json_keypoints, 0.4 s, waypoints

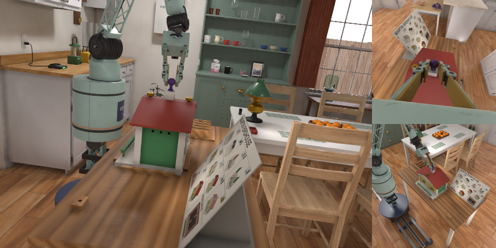R 468 -468 325, 7 -73 -68, -100 -7 -3, 30. Base. Camera 597 -1664 496, -4 96 -28, 99 8 11
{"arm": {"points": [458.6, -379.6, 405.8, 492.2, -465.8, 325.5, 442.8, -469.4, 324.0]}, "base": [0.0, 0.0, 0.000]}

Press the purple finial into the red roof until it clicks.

{"arm": {"points": [458.7, -380.1, 392.0, 477.4, -466.9, 310.6, 457.5, -468.3, 310.1]}, "base": [0.0, 0.1, 0.000]}
